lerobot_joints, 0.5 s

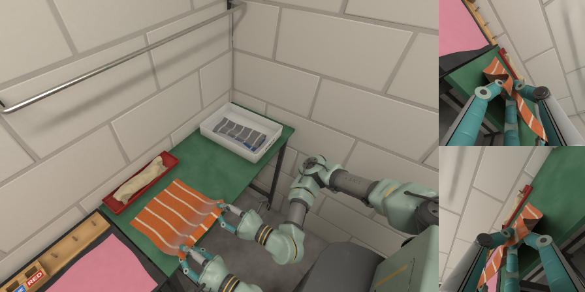R joints 58 28 -104 125 10 -127 -38, 521 -89 917, 100 1 -9, -9 0 -100, 1, tips 0 -3 147, 0 11 143, -9 6 147. L joints 21 22 -59 124 -19 -89 -89, 520 86 916, 100 1 -9, 9 0 100, 0, tips 0 7 148, 7 -5 148, -5 -5 149. Torso joints 348. Base. Camera 260 215 1625, 45 -53 -72, -78 -62 -3
{"right_j1.pos": 57.5, "right_j2.pos": 28.2, "right_j3.pos": -104.0, "right_j4.pos": 124.8, "right_j5.pos": 10.5, "right_j6.pos": -126.8, "right_j7.pos": -38.0, "right_grip.pos": 0, "right_thumb_x.pos": 0.0, "right_thumb_y.pos": -3.5, "right_thumb_z.pos": 147.1, "right_index_x.pos": 0.1, "right_index_y.pos": 10.9, "right_index_z.pos": 143.4, "right_middle_x.pos": -8.7, "right_middle_y.pos": 6.1, "right_middle_z.pos": 147.1, "left_j1.pos": 21.2, "left_j2.pos": 22.1, "left_j3.pos": -59.3, "left_j4.pos": 124.5, "left_j5.pos": -19.3, "left_j6.pos": -89.3, "left_j7.pos": -89.3, "left_grip.pos": 0, "left_thumb_x.pos": 0.0, "left_thumb_y.pos": 7.3, "left_thumb_z.pos": 148.2, "left_index_x.pos": 7.0, "left_index_y.pos": -4.8, "left_index_z.pos": 148.1, "left_middle_x.pos": -4.9, "left_middle_y.pos": -5.0, "left_middle_z.pos": 148.8, "t1.pos": 348.1, "forward.pos": 0.0, "left.pos": 0.0, "turn_left.pos": 0.0}

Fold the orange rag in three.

{"right_j1.pos": 59.5, "right_j2.pos": 28.9, "right_j3.pos": -96.3, "right_j4.pos": 131.3, "right_j5.pos": 20.9, "right_j6.pos": -129.5, "right_j7.pos": -43.4, "right_grip.pos": 8, "right_thumb_x.pos": 0.0, "right_thumb_y.pos": 14.2, "right_thumb_z.pos": 136.4, "right_index_x.pos": -10.0, "right_index_y.pos": -5.6, "right_index_z.pos": 133.6, "right_middle_x.pos": 13.3, "right_middle_y.pos": -7.8, "right_middle_z.pos": 131.1, "left_j1.pos": 23.6, "left_j2.pos": 18.7, "left_j3.pos": -53.7, "left_j4.pos": 131.1, "left_j5.pos": -6.1, "left_j6.pos": -98.2, "left_j7.pos": -97.3, "left_grip.pos": 15, "left_thumb_x.pos": 0.0, "left_thumb_y.pos": -12.9, "left_thumb_z.pos": 136.4, "left_index_x.pos": -17.0, "left_index_y.pos": 10.1, "left_index_z.pos": 130.4, "left_middle_x.pos": 19.4, "left_middle_y.pos": 11.1, "left_middle_z.pos": 130.3, "t1.pos": 348.1, "forward.pos": 0.0, "left.pos": 0.0, "turn_left.pos": 0.0}
